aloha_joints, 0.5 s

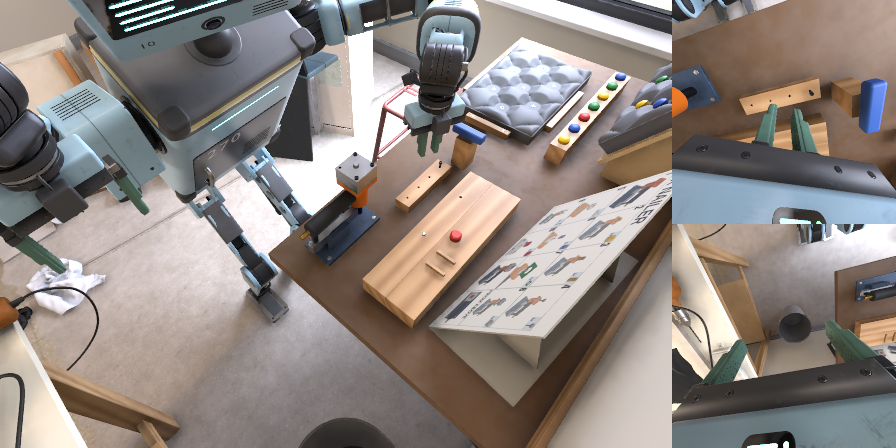R joints 38 132 24 113 -39 97 -147, 340 -344 363, 0 0 -100, 0 100 0, 110. L joints 134 57 -95 119 99 -91 34, 445 259 122, -1 0 -100, 47 88 -1, 21. Torso joints 346. Base. Camera 787 -312 768, -45 37 -82, 71 69 -8
[2.333, 1.002, -1.661, 2.084, 1.725, -1.594, 0.590, 0.19, 0.661, 2.303, 0.420, 1.964, -0.685, 1.690, -2.569, 1.00, 0.346, 0.000, 0.000, 0.000]

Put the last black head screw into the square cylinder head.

[2.306, 1.091, -1.723, 2.062, 1.665, -1.543, 0.836, 0.19, 0.660, 2.303, 0.420, 1.964, -0.686, 1.689, -2.569, 1.00, 0.346, 0.000, 0.000, 0.000]
